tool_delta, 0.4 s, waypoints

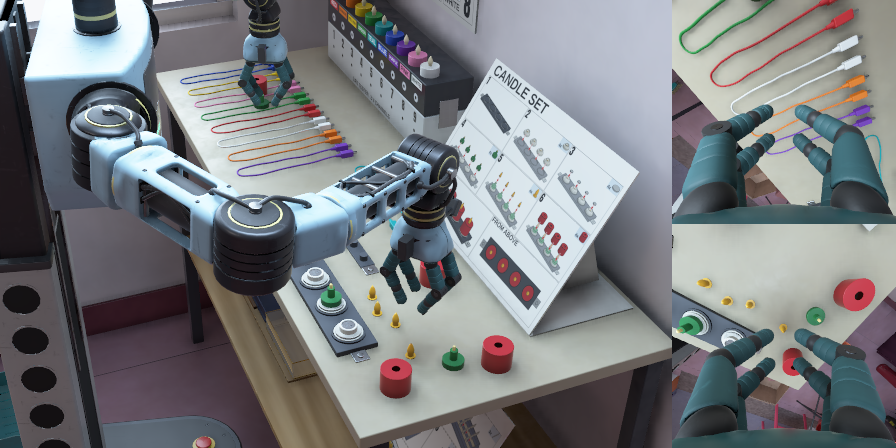R 122 904 1160, 0 100 0, 80 0 -60, 20, tips 18 -18 131, 19 19 131, -19 18 131, -19 -18 131. L -137 911 1813, 0 100 -1, 100 0 -9, 21, tips 19 19 131, 19 -19 131, -19 -18 131, -19 18 131. Base. Camera 1015, 0 56 83, 100 0 0

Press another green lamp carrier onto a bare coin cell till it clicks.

R500500500t500500500i500500500m500500500r500500500 L633462545500501500501t500500501i500500500m500500500r500500500 B500500500
